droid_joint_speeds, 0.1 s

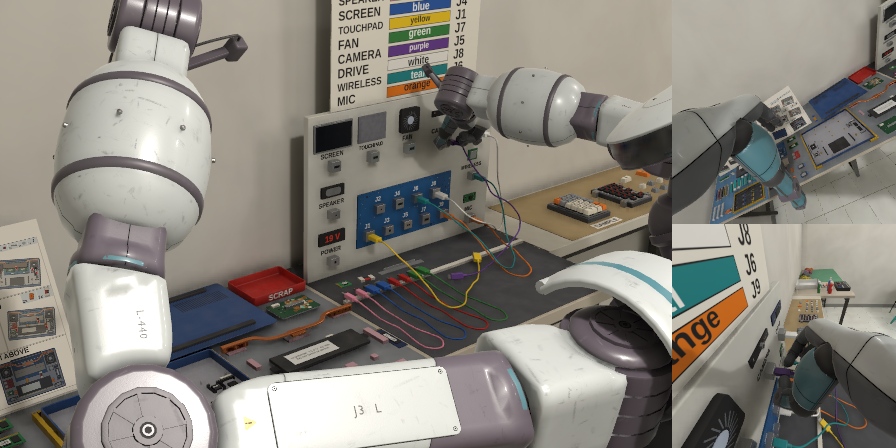R joints 126 41 -94 57 45 -78 128, 1035 -536 247, 57 -6 -82, -9 -100 1, 8, tips 25 38 134, 26 78 135, 8 54 93. L joints 130 78 -57 110 86 -97 30, 608 460 483, 0 0 -100, -100 0 0, 119, tips 21 14 152, 30 -130 154, 6 -130 154. Torso joints 380. Base. Camera -397 959 887, 72 -58 -38, -63 -78 1

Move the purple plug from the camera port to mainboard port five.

[0.00, 0.01, 0.00, 0.01, 0.00, 0.00, 0.00, 0.95, 0.000, 0.021, -0.001, 0.000, 0.000, 0.000, 0.000, 0.000, 0.000, 0.00, 0.00, 0.00, 0.01, 0.00, -0.01, 0.01, 0.00, 0.000, 0.000, 0.000, 0.000, 0.000, 0.000, 0.000, 0.000, 0.000, 0.000, 0.000, 0.000, 0.00]
